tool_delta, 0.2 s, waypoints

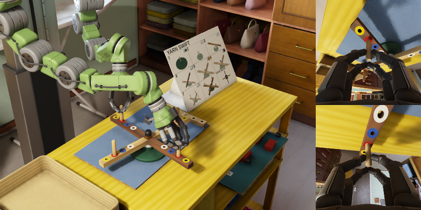R 88 855 1124, 52 81 -27, 46 0 89, 7, tips 18 -11 145, 18 12 145, -18 3 146, -18 -6 145. L -141 855 1348, 2 90 -43, 100 0 5, 7, tips 18 12 145, 18 -10 145, -18 -7 146, -18 3 146. Base. Camera 987, 0 53 85, 100 -1 0

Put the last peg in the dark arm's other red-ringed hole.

R505499507500501500493t500524486i500464477m500466475r500534477 L503500508500501500493t500476487i500535478m500535476r500465474 B500500500
